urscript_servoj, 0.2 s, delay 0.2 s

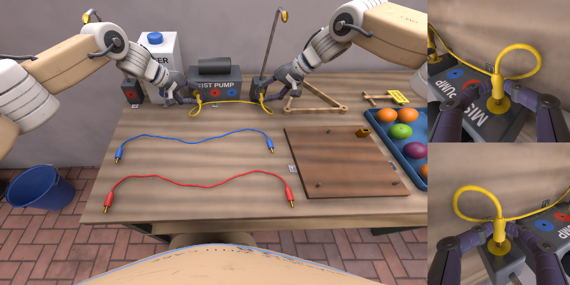R joints 95 24 -98 49 -62 27 38, 575 -194 912, 19 48 -86, 4 87 50, 10, tips 0 -13 145, 0 14 146. L joints 84 11 -78 47 -58 11 41, 578 36 909, 23 -62 -75, -1 77 -64, 10, tips 0 12 145, 0 -14 145. Torso joints 460. Base. Head -2 54. Camera 99 -3 1319, 58 -2 -82, -4 -100 0
servoj([1.6648, 0.4111, -1.7131, 0.8535, -1.0809, 0.4733, 0.6585]) # right
rq_move(234) # right
set_thumb([0.000, -0.013, 0.145]) # right
set_index([0.000, 0.014, 0.146]) # right
servoj([1.4734, 0.1898, -1.3634, 0.8219, -1.0178, 0.2007, 0.7097]) # left
rq_move(235) # left
set_thumb([0.000, 0.012, 0.145]) # left
set_index([0.000, -0.014, 0.145]) # left
set_torso([0.460])
set_base([0.000, 0.000, 0.0000])
set_head([-0.0372, 0.9499])

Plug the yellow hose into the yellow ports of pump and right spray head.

servoj([1.6243, 0.5276, -1.6121, 1.0797, -1.0233, 0.2822, 0.7452]) # right
rq_move(254) # right
set_thumb([0.000, 0.023, 0.120]) # right
set_index([0.000, -0.038, 0.099]) # right
servoj([1.4481, 0.2416, -1.3258, 0.9397, -0.9889, 0.1041, 0.7545]) # left
rq_move(255) # left
set_thumb([0.000, -0.023, 0.121]) # left
set_index([0.000, 0.037, 0.098]) # left
set_base([0.000, 0.000, 0.0001])
